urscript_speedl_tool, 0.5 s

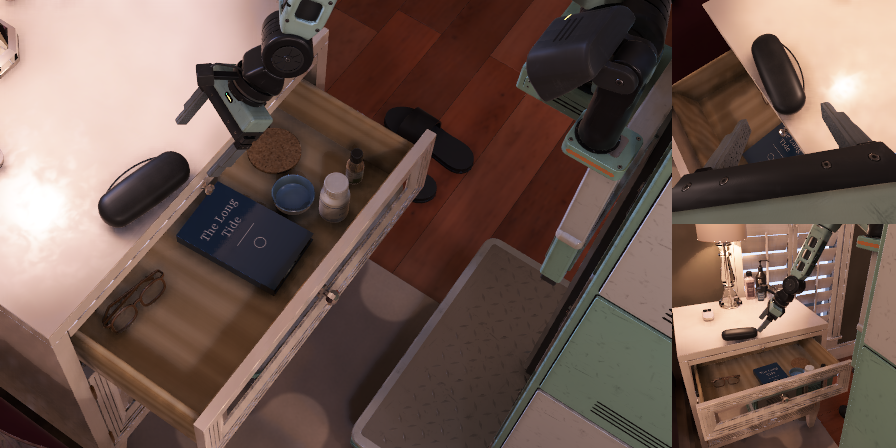R -129 1352 889, -57 78 -26, -52 -10 85, 91. Camera 2216, 5 87 49, 100 -6 0

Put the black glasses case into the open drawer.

speedl(in_tool([0.058, 0.031, 0.023, 0.35, 0.12, -0.16]), a=5)
rq_move(0)
